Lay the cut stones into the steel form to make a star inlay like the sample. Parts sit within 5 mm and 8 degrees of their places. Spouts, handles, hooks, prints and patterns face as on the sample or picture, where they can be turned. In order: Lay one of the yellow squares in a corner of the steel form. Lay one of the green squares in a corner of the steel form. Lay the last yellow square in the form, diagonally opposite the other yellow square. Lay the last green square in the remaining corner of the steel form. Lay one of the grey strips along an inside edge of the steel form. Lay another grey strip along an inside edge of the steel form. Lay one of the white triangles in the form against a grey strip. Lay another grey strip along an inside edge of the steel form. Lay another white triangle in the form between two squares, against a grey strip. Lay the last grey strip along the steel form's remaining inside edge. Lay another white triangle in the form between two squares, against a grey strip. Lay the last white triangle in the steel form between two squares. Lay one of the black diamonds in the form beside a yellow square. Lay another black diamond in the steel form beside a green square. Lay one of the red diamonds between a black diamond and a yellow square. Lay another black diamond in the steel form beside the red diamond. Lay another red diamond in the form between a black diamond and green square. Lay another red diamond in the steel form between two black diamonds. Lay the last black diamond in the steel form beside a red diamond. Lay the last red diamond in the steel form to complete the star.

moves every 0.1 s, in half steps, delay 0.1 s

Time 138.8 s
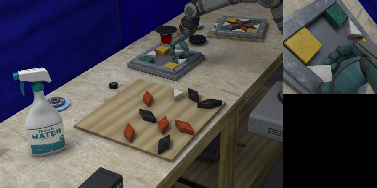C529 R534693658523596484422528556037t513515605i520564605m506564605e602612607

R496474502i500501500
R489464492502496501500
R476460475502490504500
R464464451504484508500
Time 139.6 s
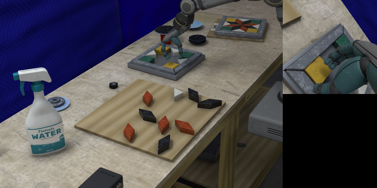C529 R524683640518598492412519543038t513514605i520565605m506565605e607609602

R479498384503472512500
R486500385503472512500
R495500384503472512500
R505502384503474512500
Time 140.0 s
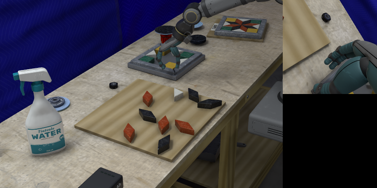C529 R521684618511599497404511526038t513514605i520565605m506565605e614607599

R511506386502474514500
R518510399500476513500
R523512412500478510500
R523510435500484507500
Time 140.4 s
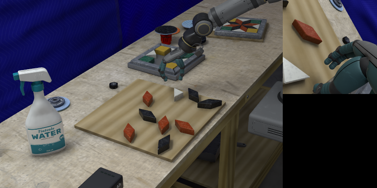C529 R524685599503600500401503511038t513514605i520565605m506565605e620605598

R522508454501488506500
R515504476
hold
hold
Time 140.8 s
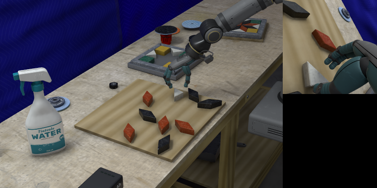C529 R526686592500600501400500506038t513514605i520565605m506565605e623605598

hold
hold
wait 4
R500514503
R500528503499500502500
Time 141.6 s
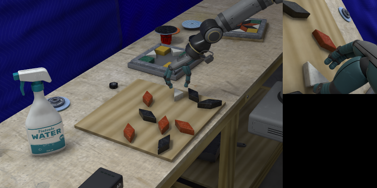C529 R526687592500600500400500506038t513514605i520565605m506565605e623605598

R500534503
R502530501
R502522501
R499516502
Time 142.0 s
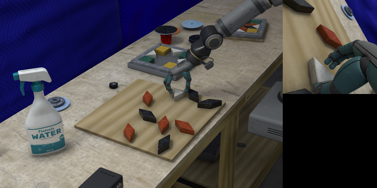C529 R527693592499600500400499506038t513514605i520565605m506565605e620605597

R500508503
hold
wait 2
Rt500503500i500497500m500497500
Rt500505500i500495500m500495500
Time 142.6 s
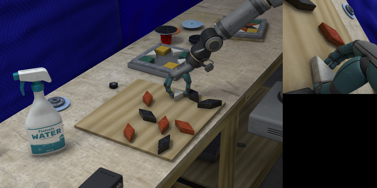C529 R527694593499600500400499506038t513514605i520565605m506565605e620605597

Rt500505500m500495500
Rt500505500i500495500m500495500
Rt500505500i500495500m500495500
Rt500501500i501500500m500499500
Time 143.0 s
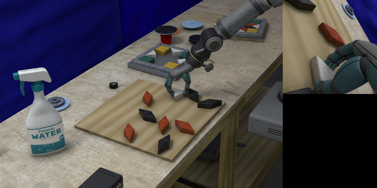C529 R527694593499600500400499506029t513518605i520559606m506559606e620605597

Rt500506499i500499500m500498499
Rt501511497i500496499m499496498
Rt501513497i499494499m499494498
Ri499494498
Rt501512497i499492498m500493498
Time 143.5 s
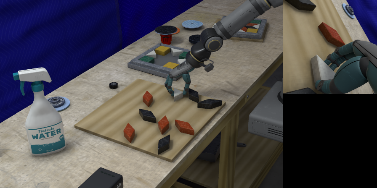C529 R527694593499600500400499506027t513520604i520559605m505559605e620605597

R499490502
R499480502
R500468500
R498462503498498499500
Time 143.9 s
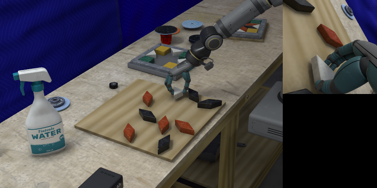C529 R526691592500600500400500506027t513519604i520559605m505559605e621605598

R483460510500494500500
R464464521500490500500
R444470538500484500500
R428478556500476500500
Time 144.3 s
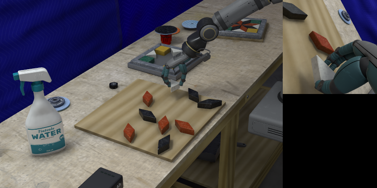C529 R521684596500600500400500500027t513519604i520559605m505559605e619605598

R418488576500470500500e418526509
R416494592500464500500e408536523
R422498604499460502500
R433498613499456502500
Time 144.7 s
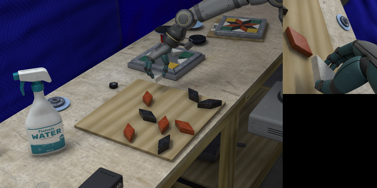C529 R506683611501600500402501479027t513519604i520559605m505559605e602612602

R451498618500454503500
R469498622500454503500
R490498617500454503500
R508500613499454502500
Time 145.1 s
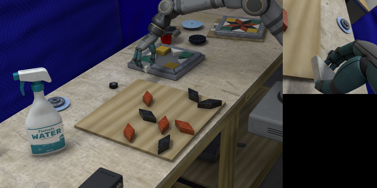C529 R499683633500600500413500451027t513519604i520559605m505559605e590623616

R527504608500454500500
R542510601500456500500
R552516584500460500500
R557520568500466500500
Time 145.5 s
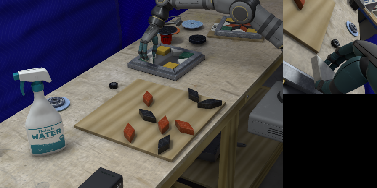C529 R505685652500600500430500428027t513519604i520559605m505559605e586635630

R551516546500472500500
R543512530500480500500
R526506515500488500500
hold
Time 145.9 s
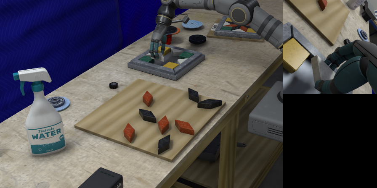C529 R514687659500600500442500419027t513519604i520559605m505559605e588637634

hold
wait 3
R501498498
hold
R501498498
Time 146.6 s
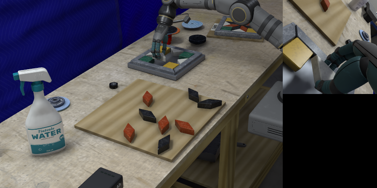C529 R514687659500600500442500419027t513519604i520559605m505559605e588637634

hold
hold
R502504501502500501500
R502512501502500504500
R502518501
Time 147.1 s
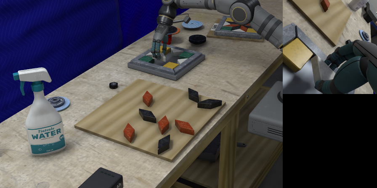C529 R514688658500600500442500419027t513519604i520559605m505559605e588636634

R500522500
R500522500
R500520500
R502516501
